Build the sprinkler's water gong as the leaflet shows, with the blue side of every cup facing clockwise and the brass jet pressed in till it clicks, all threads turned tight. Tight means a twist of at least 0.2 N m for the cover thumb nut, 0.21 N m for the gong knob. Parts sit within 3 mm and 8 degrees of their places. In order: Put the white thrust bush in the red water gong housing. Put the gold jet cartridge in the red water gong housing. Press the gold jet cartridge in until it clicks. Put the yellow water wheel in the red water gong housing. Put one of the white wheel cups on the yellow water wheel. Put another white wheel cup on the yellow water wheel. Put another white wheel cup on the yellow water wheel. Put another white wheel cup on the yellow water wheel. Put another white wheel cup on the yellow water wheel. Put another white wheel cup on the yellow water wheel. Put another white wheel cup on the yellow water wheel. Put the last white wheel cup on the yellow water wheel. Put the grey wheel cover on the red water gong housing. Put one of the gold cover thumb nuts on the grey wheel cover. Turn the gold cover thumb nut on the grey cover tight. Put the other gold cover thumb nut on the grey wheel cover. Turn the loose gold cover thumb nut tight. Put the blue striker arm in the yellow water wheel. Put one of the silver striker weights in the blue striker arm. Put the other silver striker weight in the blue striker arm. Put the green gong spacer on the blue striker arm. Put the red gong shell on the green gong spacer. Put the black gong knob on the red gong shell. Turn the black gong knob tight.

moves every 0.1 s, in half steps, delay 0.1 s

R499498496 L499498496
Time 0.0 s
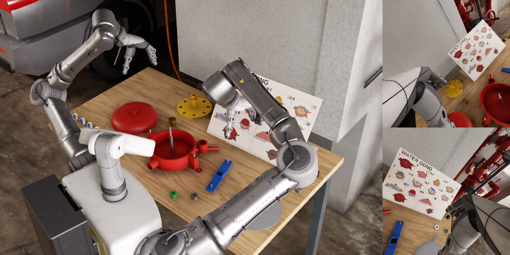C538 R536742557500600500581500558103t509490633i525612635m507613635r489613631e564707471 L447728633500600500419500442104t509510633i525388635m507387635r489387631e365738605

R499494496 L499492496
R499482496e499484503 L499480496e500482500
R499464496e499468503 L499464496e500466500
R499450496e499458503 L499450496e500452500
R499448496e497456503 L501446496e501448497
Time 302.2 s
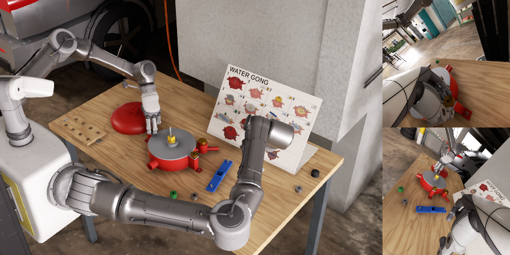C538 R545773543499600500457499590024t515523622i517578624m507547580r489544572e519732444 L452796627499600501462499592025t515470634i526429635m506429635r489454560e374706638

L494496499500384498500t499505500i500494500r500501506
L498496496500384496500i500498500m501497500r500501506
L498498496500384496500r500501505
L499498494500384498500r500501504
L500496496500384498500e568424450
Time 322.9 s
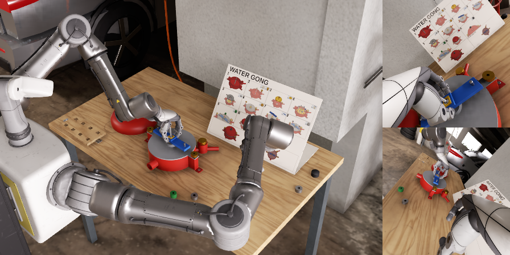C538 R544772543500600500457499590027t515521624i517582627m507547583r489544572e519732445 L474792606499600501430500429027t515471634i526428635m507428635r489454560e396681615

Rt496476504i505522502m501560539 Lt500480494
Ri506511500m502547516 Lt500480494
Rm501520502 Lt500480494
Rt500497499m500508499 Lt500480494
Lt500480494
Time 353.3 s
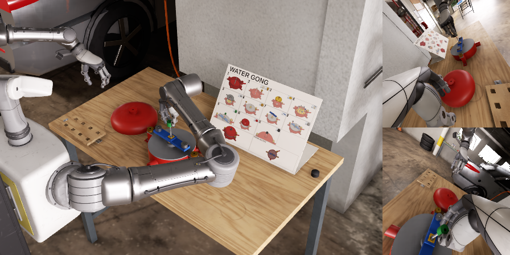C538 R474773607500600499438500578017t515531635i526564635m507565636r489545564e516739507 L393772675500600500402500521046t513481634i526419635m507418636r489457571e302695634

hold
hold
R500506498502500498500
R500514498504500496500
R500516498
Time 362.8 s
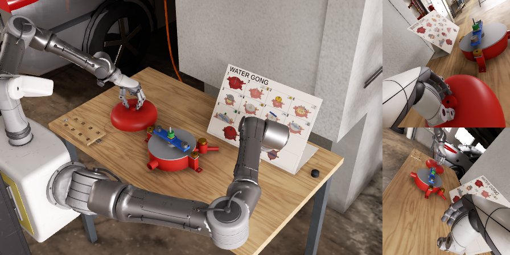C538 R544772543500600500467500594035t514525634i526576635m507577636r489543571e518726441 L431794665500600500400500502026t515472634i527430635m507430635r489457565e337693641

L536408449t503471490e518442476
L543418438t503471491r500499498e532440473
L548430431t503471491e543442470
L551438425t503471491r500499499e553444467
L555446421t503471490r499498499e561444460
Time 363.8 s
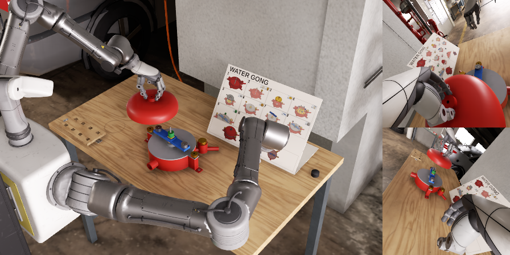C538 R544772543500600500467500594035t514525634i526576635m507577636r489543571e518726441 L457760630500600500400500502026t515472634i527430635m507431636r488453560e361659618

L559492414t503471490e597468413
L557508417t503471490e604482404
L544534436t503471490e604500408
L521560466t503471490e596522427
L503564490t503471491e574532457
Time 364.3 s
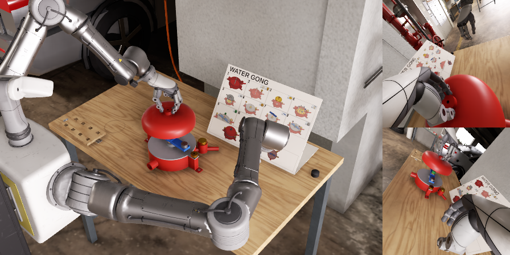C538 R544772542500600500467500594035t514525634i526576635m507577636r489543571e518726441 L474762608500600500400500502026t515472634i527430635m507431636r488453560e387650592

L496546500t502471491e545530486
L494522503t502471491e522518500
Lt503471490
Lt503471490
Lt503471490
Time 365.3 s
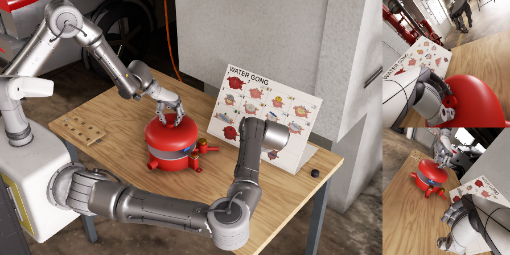C538 R544772543499600500467500594035t514525634i526576635m507577636r489543571e518726441 L474773607500600500400500502026t515472634i527430635m507431636r488453560e398655585

Lt502471490
Lt502471490
Lt502471490
Lt502471491
L496500498502500500500t502471491
L496506498504500500500t502471491e510510501
L496510498t502471490e509514507
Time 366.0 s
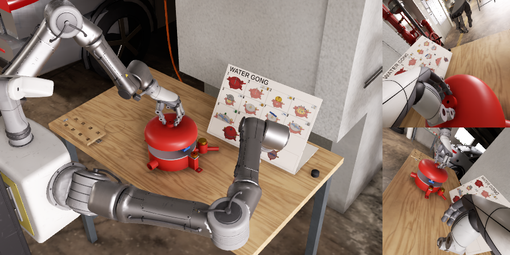C538 R544772543500600500467500594035t514525634i526576635m507577636r489543571e518726441 L474774607500600500400500502026t515472634i527430635m507431636r488453560e399655585

L496510500t502471490
Lt502471490
Lt502471490
Lt502471490
Lt502471491i497516495
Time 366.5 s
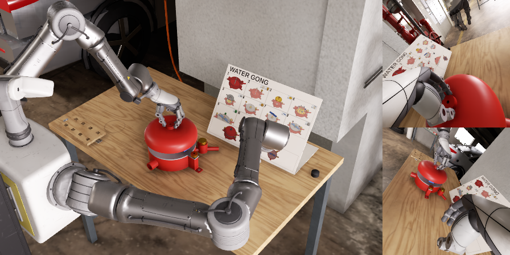C538 R544772543499600500467500594035t514525634i526576635m507577636r489543571e518726441 L474776607500600502400500502026t515472634i527430635m507431636r488453560e400656585

L498498498t502471491
L498510498t502471491
L496522500t502471490e515522511
L496524500t502471490m499514494e513522515
L496516498t502471490
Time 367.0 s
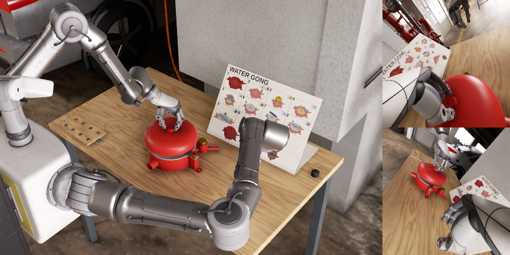C538 R544772542499600500467500594035t514525634i526576635m507577636r489543571e518726441 L474780607500600502400500502026t515473634i526431636m507431636r488453560e402658585

L496506498t502471490
Lt502471490m500514494
Lt502471491
Lt502471491
Lt502471490
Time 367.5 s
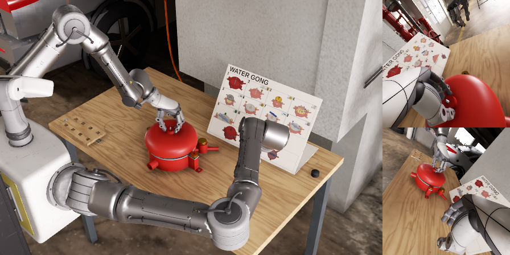C538 R544772543499600500467500594035t514525634i526576635m507577636r489543571e518726441 L474782607500600502400500502026t515472634i526430636m507431636r488453560e404660585

Rt500498500i500502500m500502499 L498500500t501481495i498510497m500509497
Rt499495499i500506500m500505499 Lt500495499i499502499m500502499
Rt499495500m500505500 Lt500501500i500499500m500499500
hold
Li500499500m500499500
Lt500500499i500499500
Lt500503500i500496500m500496500
Lt499506500i500491500m500491500r500502504
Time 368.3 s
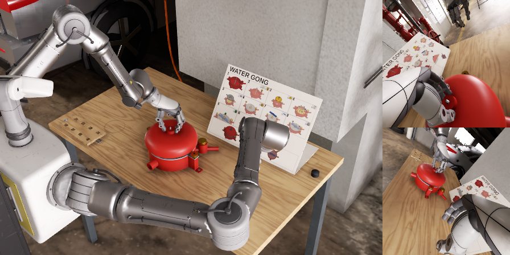C538 R544772543499600500467500594046t513520634i526582635m507582635r489543571e518726441 L474782607500600502400500502030t514475634i527428636m507429636r488453560e404660585

Lt499508500i499487499m500487499r501503507
Li499487499m500491499r501503507
Lt500502500i499495500m500496500r500501506
Li500501500r500500504
R502498500500502500500 L496494498t500499500m500501500r500500503
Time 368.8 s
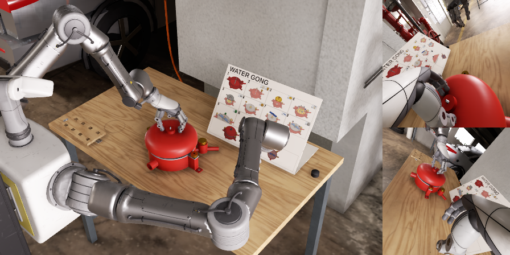C538 R544772543499600500467500594046t513520634i526582635m507582635r489543571e518726441 L474782607500600502400500502052t513483634i525413635m507416635r489457568e404660585

R522500504500508500500 L496484498i500502500
R545504510500514498500 L494472503
R566506514500524498500 L483458514
R580508519500534500500 L464452527500502500500
R586508520500540498500 L440460548500504500500
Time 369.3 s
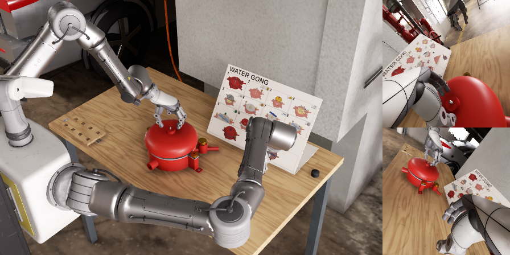C538 R553773544499600500477500597046t513520634i526582635m507582635r489543571e519728445 L473777608500600502400500502049t513482634i526416635m507417635r489457571e399656587

R586508520500544498500 L421472563498504500500
R588506520500546498500 L416482570498506500500
R590508518500546496500e508508549 L416490570498506500500
R588508518502542496500e509504555 L416494568498506500500
R580506517502534496500e508510562 L416494568500506500500
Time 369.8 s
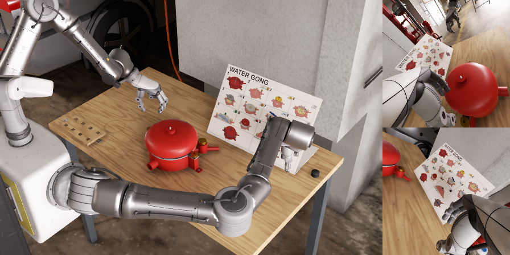C538 R578776550498600500517501599046t513520634i526582635m507582635r489543571e521731457 L453770624500600501400500507049t513482634i525416635m507417635r489457571e372654609

R566504514500524496500 L414498568500506500500e350576600
R545502508500516496500 L414500568498506500500e353592588
R520500504 L414500570498506500500e365594564
L416498568498506500500e387582542
L416500568500506500500e408570526
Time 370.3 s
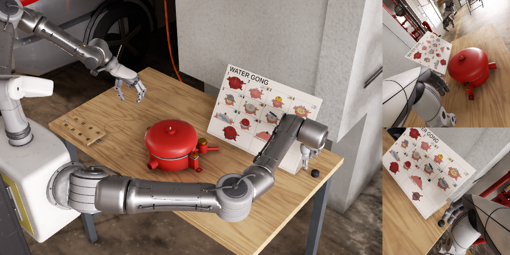C538 R593778553499600500536500593046t513520634i526582635m507582635r489543571e523733468 L431769643500600501401500513049t513482634i525416635m507417635r489457571e333672631

L416502568500506500500e425558515
L416504568498506502500e438550508
L418504568498506502500e452540504
L420504568500506500500e460534502
R498498498 L423504563500504500500e470528501
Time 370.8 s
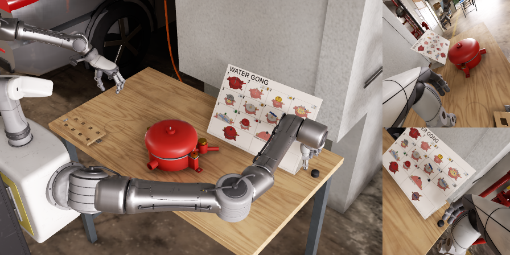C538 R593778553500600500536500593046t513520634i526582635m507582635r489543571e523733468 L408770662500600500402500519049t513482634i525416635m507417635r489457571e310686634

L434504552e482522502
L453502538500502502500e494512503
L478502518
hold
L500498498
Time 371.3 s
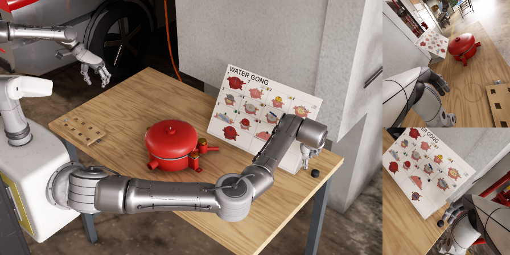C538 R593778553500600500536500593046t513520634i526582635m507582635r489543571e523733468 L393772675500600500402500521049t513482634i525416635m507417635r489457571e304691633

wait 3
L500498498
hold
hold
L500498498
B504500500
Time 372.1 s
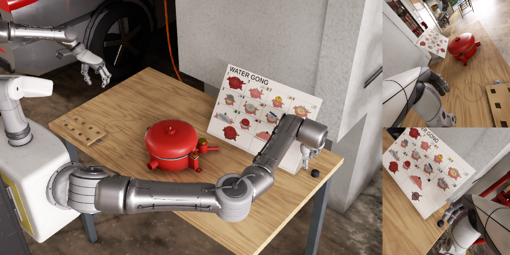C538 R593778553500600500536500593046t513520634i526582635m507582635r489543571e523733468 L393772675500600500402500521049t513482634i525416635m507417635r489457571e304691633

B514499500
L500500500 B526499500
B535498500
B541498500
B541498500
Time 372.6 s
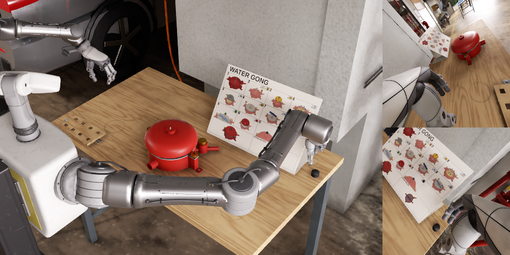C538 R600778560500600500536500593046t513520634i526582635m507582635r489543571e529733476 L400771682500600500402500521049t513482634i525416635m507417635r489457571e312691641

B537498500
B528499500
B517500500
hold
hold
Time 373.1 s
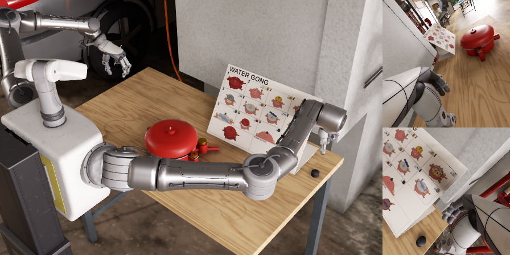C538 R613779573500600500536500593046t513520634i526582635m507582635r489543571e542733487 L413772695500600500402500521049t513482634i525416635m507417635r489457571e323691653

hold
hold
hold
hold
hold
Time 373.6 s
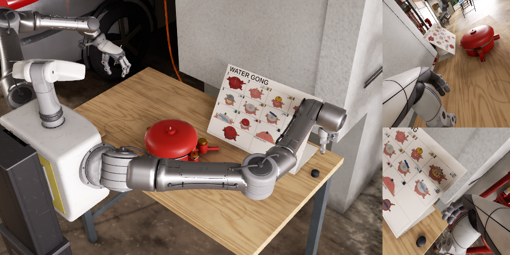C538 R612778573500600500536500593046t513520634i526582635m507582635r489543571e541733488 L412772694500600500402500521049t513482634i525416635m507417635r489457571e323691653

hold
hold
hold
R498524498
R498552498
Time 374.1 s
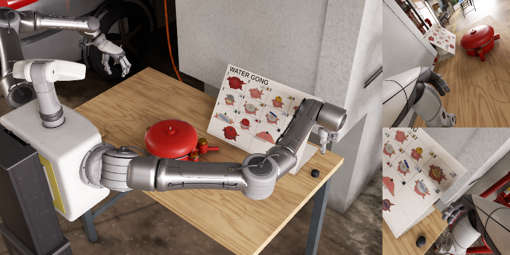C538 R612778573500600500536500593046t513520634i526582635m507582635r489543571e542733488 L412771694500600500402500521049t513482634i525416635m507417635r489457571e323691653

R500576496
R499588494
R499578494
R498558496
R498530496
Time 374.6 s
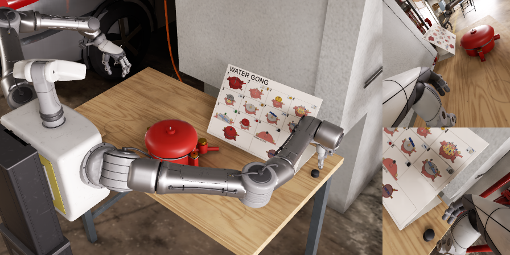C538 R612798572500600500536500593046t513520634i526582635m507582635r489543571e540742489 L412771694500600500402500521049t513482634i525416635m507417635r489457571e323691653

hold
hold
hold
R488508505500502500500
R479520510
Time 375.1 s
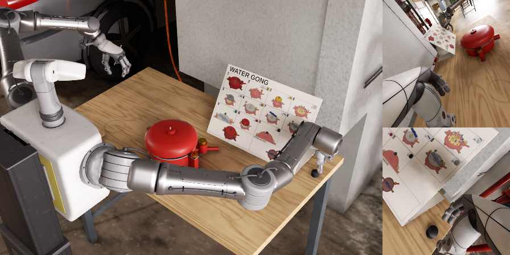C538 R612802572500600500537500593046t513520634i526582635m507582635r489543571e540744489 L412771694500600500402500521049t513482634i525416635m507417635r489457571e323691653

R483532508
R490536503
R494534499e499512512
R496522498
R498508498
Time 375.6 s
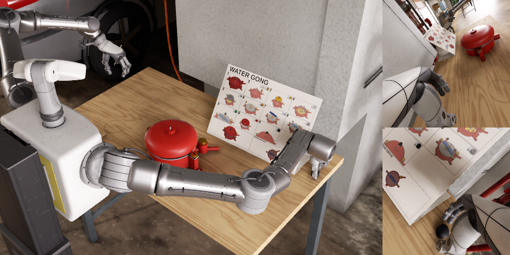C538 R609811574500600500537500593046t513520634i526582635m507582635r489543571e539748489 L412772694500600500402500521049t513482634i525416635m507417635r489457571e323691653

R498502498
hold
hold
Rt501504500i500498500m500498500
Rt501507500i500495500m500495500
Rm500495500
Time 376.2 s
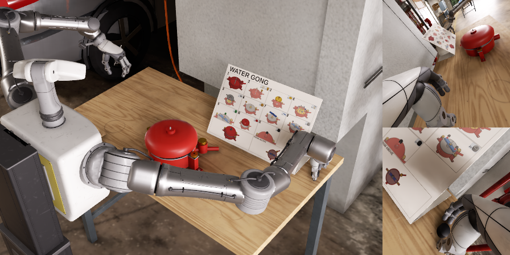C538 R609812574500600500537500593042t514522634i526581635m507581635r489543571e539749489 L412771694500600500402500521049t513482634i525416635m507417635r489457571e323691653

Rt501505500i500495500m500495500
Rt501505500i500495500m500495500
Ri500495500m500495500
Rt501504500i500495500m500495500
Rt501504500i500495500m500494500
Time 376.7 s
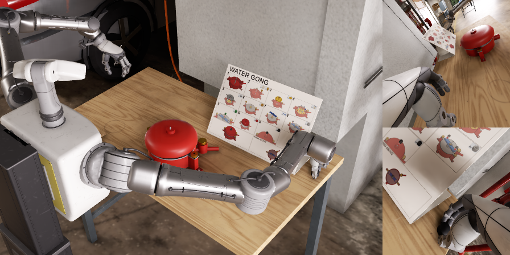C538 R609812574500600500537500593026t515530634i526572635m507572636r489543571e539749489 L412771694500600500402500521049t513482634i525416635m507417635r489457571e323691653

Rt500500499i500498500m500497500
Rt500505499m500498499r500500499
R498496498t501508498i499499499r500500497
R498486498i499498499m500498498
R498474498i499497499m500497499r500500497
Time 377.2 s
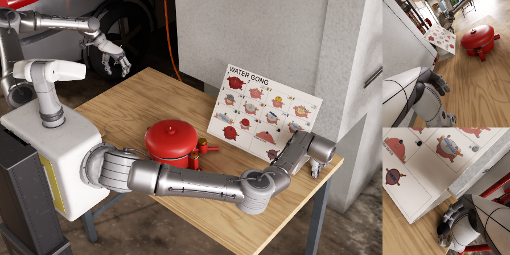C538 R609811574500600500537500593023t515531634i526571635m507571636r489543569e539749489 L412772694500600500402500521049t513482634i525416635m507417635r489457571e323691653

R498452498t500506499r500500497
R496432498500498500500t500506499i500496499r500500497
R487414493500492500500
R475404486500484500500t500506499r500501498
R452408484500472500500
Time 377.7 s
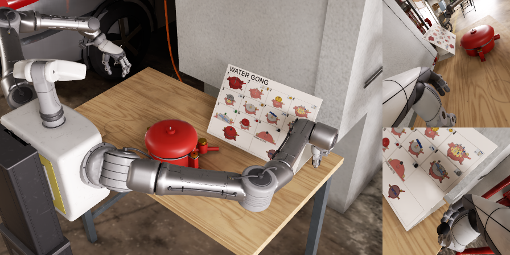C538 R608795573500600500533500594023t515531634i526571635m507570636r490544565e540742486 L412772694500600500402500521049t513482634i525416635m507417635r489457571e323691653

R432418486500462500500
R417430491500454502500
R409442498498450502500e499474484
R402454505498446502500e499476492
R398460509500442502500
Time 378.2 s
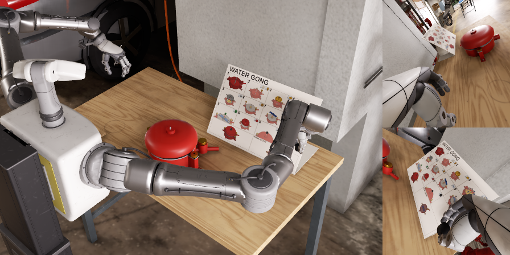C538 R588776571501600500495500600023t515531634i526571635m507570636r489544564e540732476 L412771694500600500402500521049t513482634i525416635m507417635r489457571e323691653

R397466511500438504500
R397472513498436504500
R399478515498436502500
R399484517500436502500
R401484519500436502500
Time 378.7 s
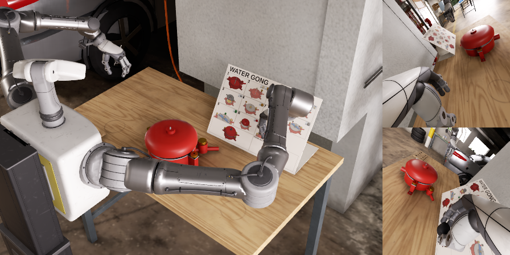C538 R561768575501600500441501581023t515531634i526571635m507570636r489544564e541730478 L412772694500600500402500521049t513482634i525416635m507417635r489457571e323691653

R403488519498436502500
R403492519498434502500e503508560
R403492521500434502500e502508568
R404494523500436502500e501508574
R404498523498436502500
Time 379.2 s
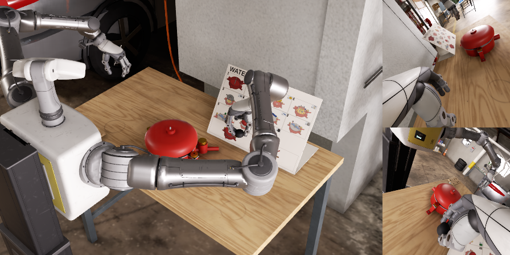C538 R535766580501600501406501533023t515531634i526571635m507570636r489544564e542732490 L412771694500600500402500521049t513482634i525416635m507417635r489457571e323690653

R402498525498436502500
R400498527498436502500
R398502529500436502500e486488592
R396504529500438502500e484466588
R396504531500442500500e476468595
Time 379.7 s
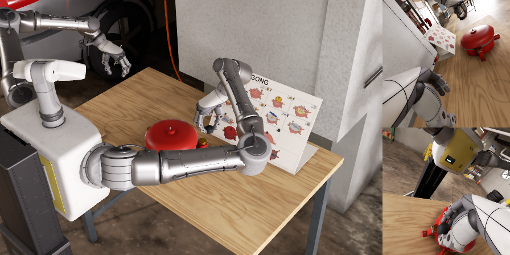C538 R508766588500600500404501473023t515531634i526571635m507570636r489544564e540733512 L412772695500600500402500521049t513482634i525416635m507417635r489457571e323691653

R399506533500444500500e469470599
R401510537500448502500e465466600
R405514539500452502500e455470598 Le508500503
R416516544500460502500e451488597
R430520547500466500500e448486587 Le508498503
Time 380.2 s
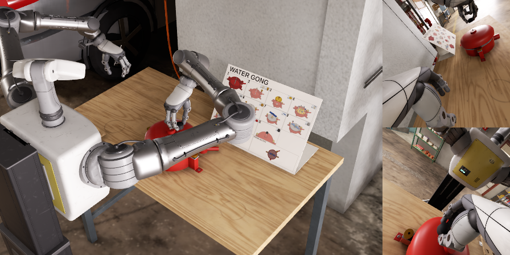C538 R481769598500600499428500430023t515531634i526571635m507570636r489544564e531723537 L412772695500600500402500521049t513482634i525416635m507417635r489457571e323691653

R459520540502476500500e457484562
R487516529502486500500e471486537
R499506514e484492522
R502500502
hold
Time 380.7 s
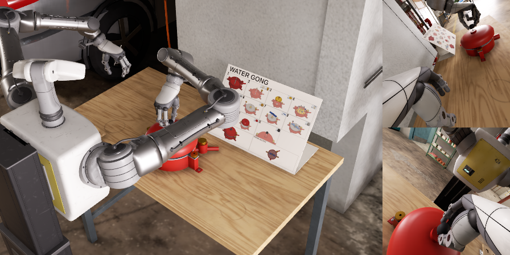C538 R474773607501600499440500420023t515531634i526571635m507570636r489544564e521720552 L412771695500600500402500521049t513482634i525416635m507417635r489457571e323691653

hold
hold
hold
hold
R502498496
hold
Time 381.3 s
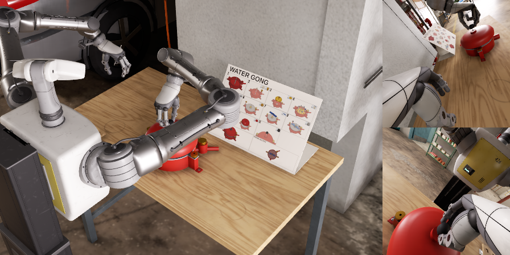C538 R474774607500600500440500420023t515531634i526571635m507570636r489544564e521720552 L412772695500600500402500521049t513482634i525416635m507417635r489457571e323691653

hold
hold
R500504498
R500510498498500500500
R500514498
R500516498
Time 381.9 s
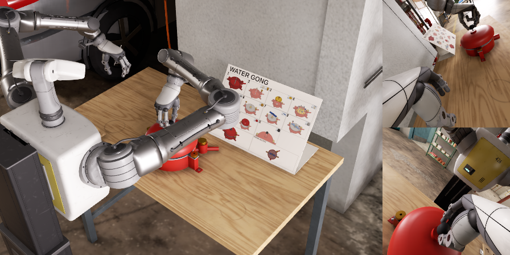C538 R474775607500600499440499420023t515531634i526571635m507570636r489544564e521721552 L412772695500600500402500521049t513482634i525416635m507417635r489457571e323691653

hold
R502502496
hold
hold
R502498498502544500500t501509498m499495498
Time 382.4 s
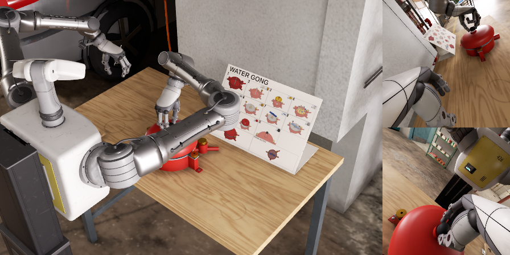C538 R474777607500600499440499420023t515531635i526571635m507570636r489544564e521722552 L412772695500600500402500521049t513482634i525416635m507417635r489457571e323690653

R504498498504590500500t501516496i499493499m499492497r500501500e545498438
R506496495502606502500t502523492i498489497m499489495r500501499
R503496494502608502500t502522492i498488496m500488495r500501498e548484413
R503498494502608500500t502522492i498486496m500487495
R501496494502608500500t502522492r499501498
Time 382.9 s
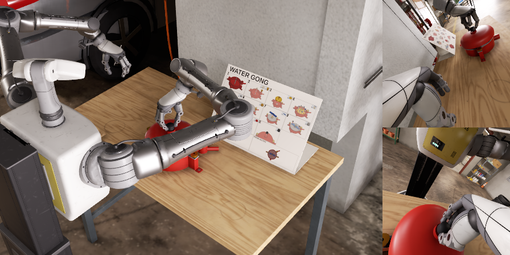C538 R474777607501600500402500480020t516533634i526571635m506570635r489546563e531720536 L412772694500600500402500521049t513482634i525416635m507417635r489457571e323691653

R501496494502604502500t501521493e527460417
R501498494502598502500t502522493
R501498494502592500500t502522492r500500499
R499498494502586500500t502522492e511504463
R497498494502584500500t502522492e514570477
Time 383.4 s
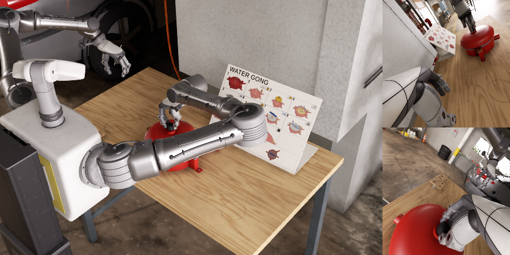C538 R474778607501600499427501568020t516533634i527570635m507569635r489546561e537710517 L412772695500600500402500521049t513482634i525416635m507417635r489457571e323691653

R498498496502594500500t502522492m499488495e508594499
R498496498504594500500t502522492i497488496
R498494500504560500500t502522492
Rt502523493m500489496
Rt502523492i498489497m500490496
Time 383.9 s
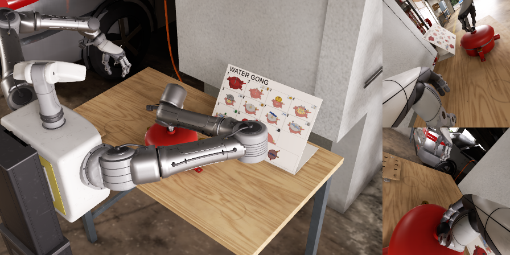C538 R474778607500600500493500600020t516532634i526569635m506568635r489546560e539725517 L412771695500600500402500521049t513482634i525416635m507417635r489457571e323691653

Rt502524492
Rt501517495i498492498m500493497
R498496498500496500500t500505499i499498499m500498499
R498496498500490500500t500499500i500501500m500501500
R500496498500478500500
R500496498502462500500i500501500m500501500
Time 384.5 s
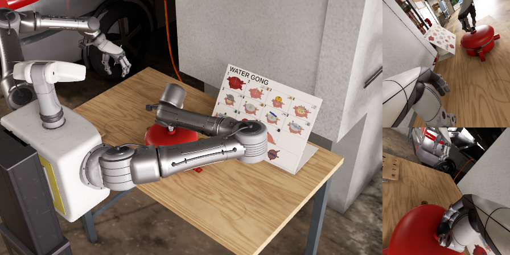C538 R474777607500600500491500600023t515530634i526570635m507569635r489546560e539725517 L412772695500600500402500521049t513482634i525416635m507417635r489457571e323691653

R502498496500438500500t500500499
R503500494498418500500t500498500i500503500m500503500e497442494
R504498496500410500500t499494500i500507500m500508500r500499504
R502498498500410500500t499494500i500508500m500510499r501497507e489460529
R502498500500408500500m500506500r501497507
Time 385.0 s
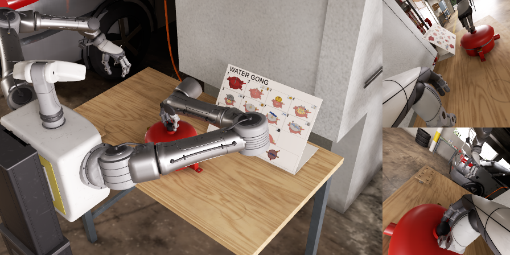C538 R475778607501600499435501576031t515527634i526575635m507574636r489546561e538715515 L412772695500600500402500521049t513482634i525416635m507417635r489457571e323691653

R500496500500400502500i500501500m500501500r500499506
R498498498498392502500i500498500r500500504e475542583
R498498498498388500500r500500503
R498498498498390500500
R498498498498390498500e447520601
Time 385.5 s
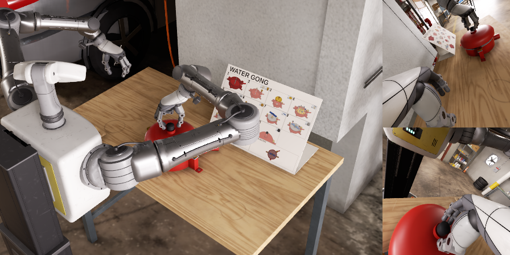C538 R475777607500600501400500491039t514523634i526578635m507579635r489543570e533720533 L412772695500600500402500521049t513482634i525416635m507417635r489457571e323692653

R500500498498390496500
R498500498498390496500e438486588
R498500498500390496500e435442578
R500498496500390496500e432408564
R499498492500406496500e438412548
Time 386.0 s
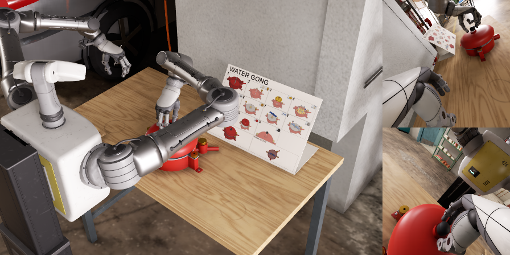C538 R474777608499600501456500410039t514523634i526578635m507579635r489543571e519717555 L412772695500600500402500521049t513482634i525416635m507417635r489457571e323691653

R501496492498448496500e464450523
hold
hold
hold
hold
